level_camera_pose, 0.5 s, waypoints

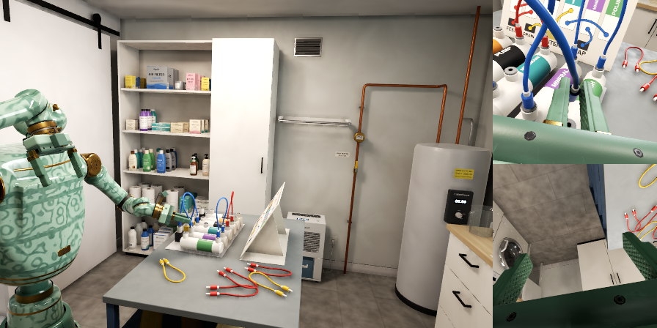R -493 207 844, 41 91 -10, 22 1 97, 110. L -241 503 1347, 95 29 13, 12 7 -99, 13. Base. Camera 642, 1 17 98, 100 -4 0
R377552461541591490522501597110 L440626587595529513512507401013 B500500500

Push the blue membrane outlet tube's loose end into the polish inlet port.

R377552461541591490522500598110 L439625587580548535538504408001
